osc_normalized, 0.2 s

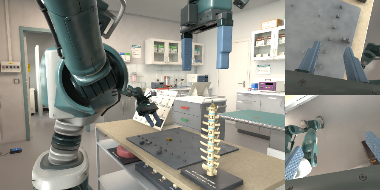R 257 -384 1255, 0 0 -100, 0 -100 0, 110. L 392 190 984, 24 -67 -71, -94 -35 0, 42. Base. Camera 3 -739 1233, 32 94 -10, 95 -32 -1

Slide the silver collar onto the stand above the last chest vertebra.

[0.000, 0.000, 0.000, 0.000, 0.000, 0.000, -1.00, -0.086, 0.148, -0.174, -0.003, 0.002, -0.152, 0.24, 0.000, 0.000, 0.000]
